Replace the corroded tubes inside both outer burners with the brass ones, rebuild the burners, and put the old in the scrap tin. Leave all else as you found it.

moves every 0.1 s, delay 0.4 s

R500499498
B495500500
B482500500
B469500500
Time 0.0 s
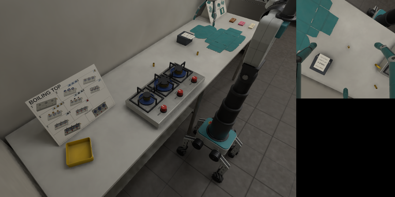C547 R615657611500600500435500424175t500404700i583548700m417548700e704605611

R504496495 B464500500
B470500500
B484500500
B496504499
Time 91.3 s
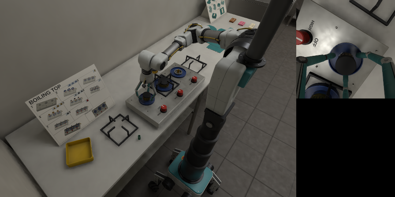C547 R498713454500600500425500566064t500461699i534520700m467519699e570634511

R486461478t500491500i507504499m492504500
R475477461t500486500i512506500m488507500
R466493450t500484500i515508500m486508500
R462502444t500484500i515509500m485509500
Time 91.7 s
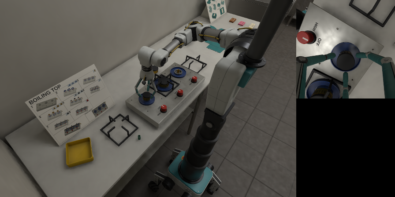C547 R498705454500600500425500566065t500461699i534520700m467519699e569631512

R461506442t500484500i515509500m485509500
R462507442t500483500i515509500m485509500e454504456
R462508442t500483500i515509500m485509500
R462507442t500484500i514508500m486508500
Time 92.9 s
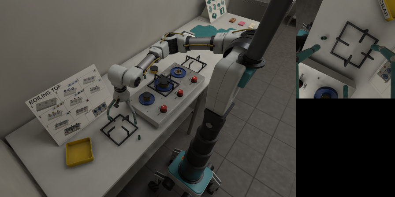C547 R466704408501600500425501566157t500415699i574543700m427542700e531630475

hold
R501501499
hold
hold
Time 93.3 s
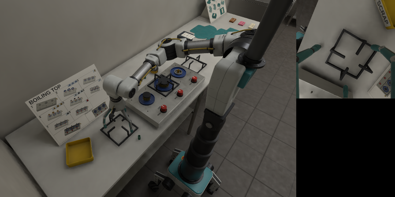C547 R462712402501600500425500566157t500415699i574543700m427542700e528633466

hold
hold
R501499500
hold
hold
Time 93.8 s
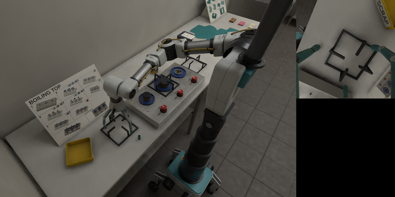C547 R462713402500600500425500566157t500415699i574543700m427542700e528634466

R502508499
R503516498
R506522496
R507521495
R506515495500499501500
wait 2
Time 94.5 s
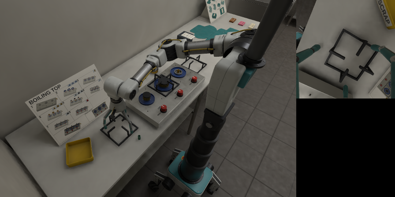C547 R462715402500600500425500566157t500415699i574543700m427542700e528635466

R501500498500500500500t500503500i498499500m502499500
Rt500505500i496497500m504498500
Rt500505500
Rt500505500i496497500m499500500
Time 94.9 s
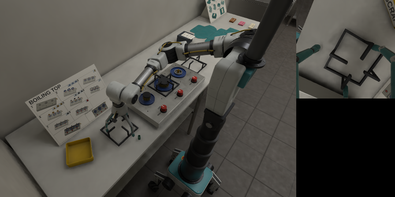C547 R464720401500600500424500565158t500415699i574543700m427543700e529638465

R501499499t500505500i496497500
Rt500505500i495496500
Rt500505500i500499500m499500500
Rt500505500
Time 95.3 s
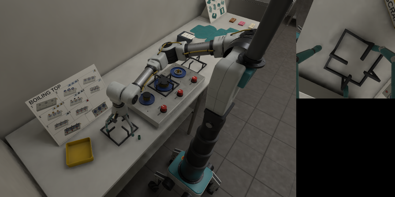C547 R464721401500600500424500565151t500420699i571542699m429542700e529638465

Rt500505500
Rt500505500
Rt500505500
Rt500505500
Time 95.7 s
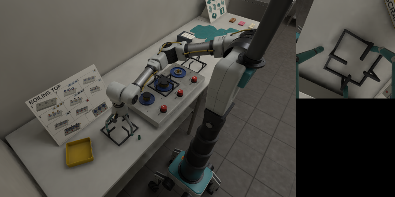C547 R464721401500600500424500565146t500426699i569541699m427543700e529638465

Rt500505500
Rt500505500
Rt500505500
Rt500505500
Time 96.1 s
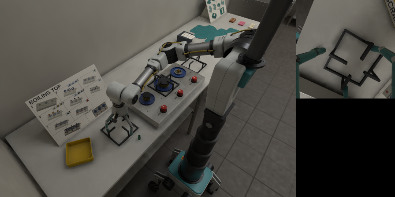C547 R464721401500600500424500565144t500432699i570541699m426543699e529638465

Rt500505500
Rt500505500
Rt500505500
Rt500505500
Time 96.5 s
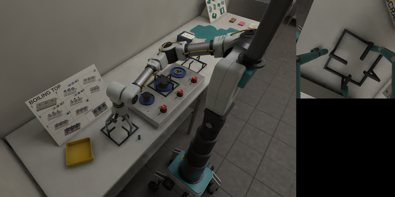C547 R464721401500600500424500565139t500439699i570541699m426543699e529638465

Rt500505500i492495502m507496502
Rt500516499i477486503m522487504
Rt500527496i463477501m536479503
Rt500532495i465475500m533477501
Rt500537493i475474498m523476499
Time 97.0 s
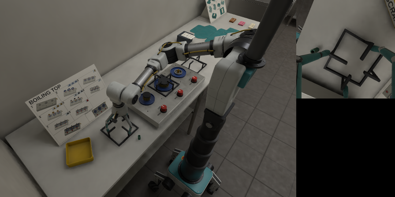C547 R464721401500600500424500565135t500445699i570541699m426543699e529638465

Rt500533495i474475498m524477499
hold
hold
hold
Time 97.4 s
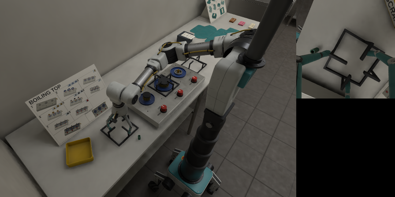C547 R464721401500600500424500565109t500447699i550539701m448539702e529638465

hold
hold
hold
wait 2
R501486499
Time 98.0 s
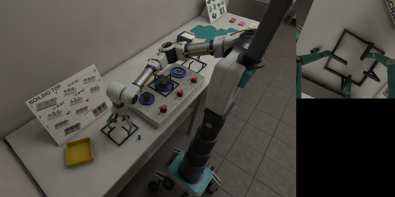C547 R464721401500600500424500565103t500447699i545539701m453539702e529638465

R502473500
R504457504
R509445510e500474521
R517440519e505473530
R525441528e512472540
R533448537e519476546
R538455543e526480550
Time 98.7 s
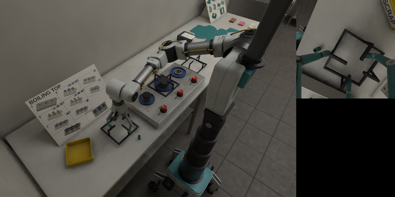C547 R464715401500600500424500565102t500447699i544539701m454539702e529636466

R542462548e532484552
R544468551e538486553
R546473552e542489551
R546477552e546490549
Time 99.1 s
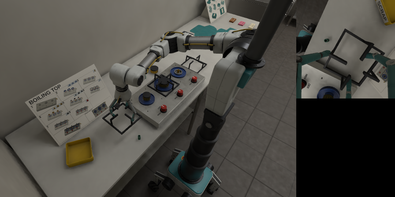C547 R471698409500600500424500565102t500447699i544539701m454539702e532628478

R546480553e550491547
R545485552e553493544
R542501548e553500538
R536519541e550509530
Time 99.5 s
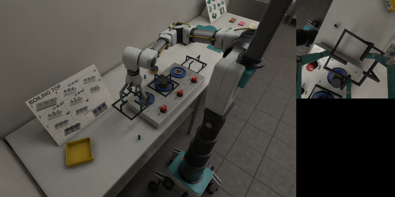C547 R482688422499600500424500565102t500447699i544539701m454539702e544623495

R525535528e538518518
R514543514e525523508
R506541504e514521502
R502533499
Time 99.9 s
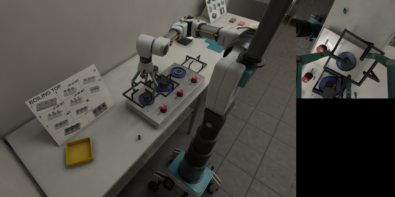C547 R498683442499600499424500565102t500447699i544539701m454539702e560622509

R500519499
R500509499
hold
hold
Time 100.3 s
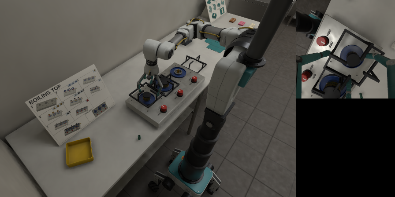C547 R505696449500600499424501565102t500447699i544539701m454539702e570628513

R501498498501501501500
hold
hold
R500497499
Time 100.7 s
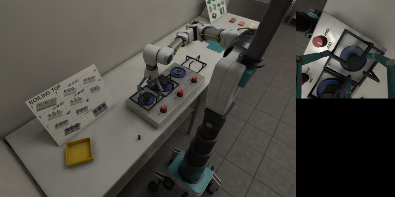C547 R505701449500600500424501565102t500447699i544539701m454539702e570631512

hold
hold
hold
R499497498
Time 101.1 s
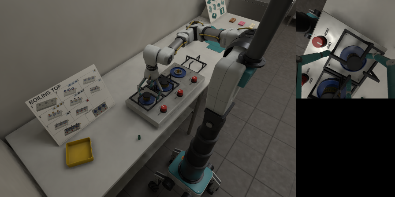C547 R505702449500600500425500566102t500447699i544539701m454539702e570631512

hold
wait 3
R501498498501499501500
R501499498502498501500
R501500498
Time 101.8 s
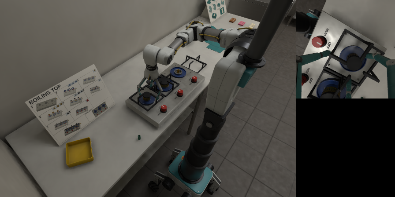C547 R504702449500600500425500566102t500447699i544539701m454539702e570631512

R500502498
R500503498
R500504498
R500504499
R500504499
